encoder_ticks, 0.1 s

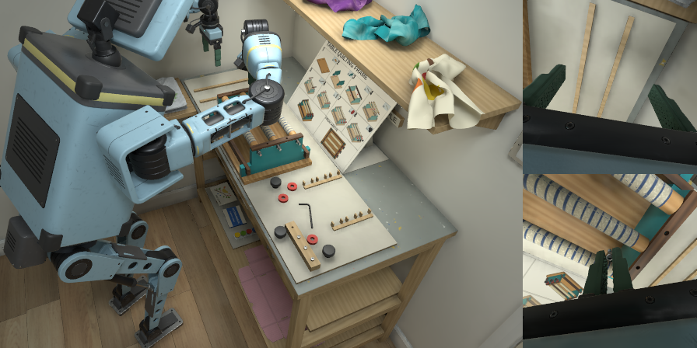R joints 121 13 -80 70 -91 100 -146, 589 -60 177, -1 0 -100, -39 92 1, 9. L joints 128 30 -94 71 -83 93 -157, 624 216 171, 0 0 -100, 29 96 0, 110. Torso joints 369. Base. Camera -256 -940 992, 50 49 -71, 72 -69 3
3429,2196,1132,2847,1011,3187,390,9,3507,2389,977,2851,1102,3100,266,110,369,0,0,2048

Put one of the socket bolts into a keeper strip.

3435,2097,1122,2701,994,3170,312,0,3507,2389,977,2851,1102,3100,266,110,369,0,0,2048
